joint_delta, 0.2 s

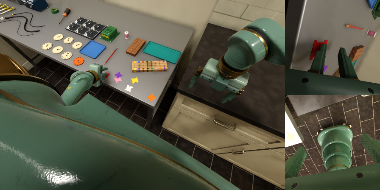R joints 101 19 -107 104 -112 89 -123, 404 -47 219, 0 0 -100, 0 -100 0, 110. L joints -22 18 22 106 34 -40 101, 371 476 26, 77 21 -61, 58 16 80, 24. Torso joints 437. Camera 90 35 606, 40 25 -88, 53 -85 0

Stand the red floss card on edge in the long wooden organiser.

R500499500500500500501500 L513482503492479498505501
